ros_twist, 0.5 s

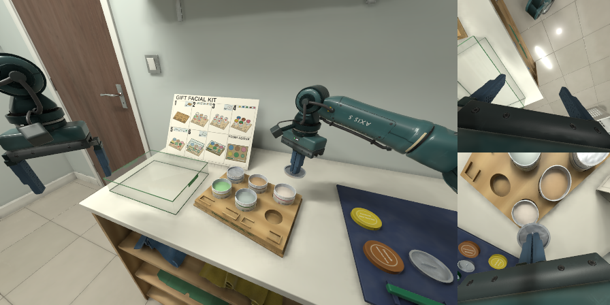R 526 -200 114, 0 -1 -100, 90 44 0, 1. L 399 350 174, 0 0 -100, -50 87 1, 110. Base. Camera 120 1 401, 87 1 -49, 1 -100 0

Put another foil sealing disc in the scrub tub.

right_twist: {linear: {x: 0.038, y: 0.182, z: -0.014}, angular: {x: 0.00, y: 0.00, z: 0.30}}
right_gripper: {position: 0.000}
left_twist: {linear: {x: 0.000, y: 0.000, z: 0.000}, angular: {x: 0.00, y: 0.00, z: 0.00}}
left_gripper: {position: 0.110}
cmd_vel: {linear: {x: 0.000, y: 0.000}, angular: {z: 0.000}}
